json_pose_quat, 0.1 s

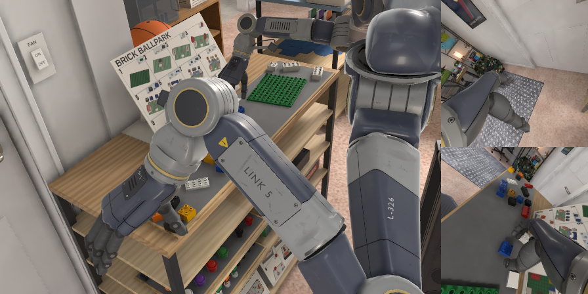R 474 -370 57, 0 -1 -100, 37 93 0, 57, tips 15 11 124, 24 83 125, 7 83 125, -10 40 66, -21 39 60. L 402 410 296, 0 0 -100, -82 -57 0, 96, tips 15 12 123, 21 -106 124, 4 -106 125, -13 -107 122, -28 -104 102. Base. Camera 144 747 755, 27 -75 -60, -96 -28 -9
{"right": {"position": [0.474, -0.370, 0.057], "rotation": [0.001, 0.187, 0.982, -0.003], "gripper": 0.057, "thumb": [0.015, 0.011, 0.124], "index": [0.024, 0.083, 0.125], "middle": [0.007, 0.083, 0.125], "ring": [-0.010, 0.040, 0.066], "little": [-0.021, 0.039, 0.060]}, "left": {"position": [0.402, 0.410, 0.296], "rotation": [0.000, -0.885, 0.466, -0.001], "gripper": 0.096, "thumb": [0.015, 0.012, 0.123], "index": [0.021, -0.106, 0.124], "middle": [0.004, -0.106, 0.125], "ring": [-0.013, -0.107, 0.122], "little": [-0.028, -0.104, 0.102]}, "base": [0.000, 0.000, 0.000]}

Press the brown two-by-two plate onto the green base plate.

{"right": {"position": [0.473, -0.371, 0.058], "little": [-0.021, 0.039, 0.059]}, "left": {"position": [0.401, 0.410, 0.296]}}
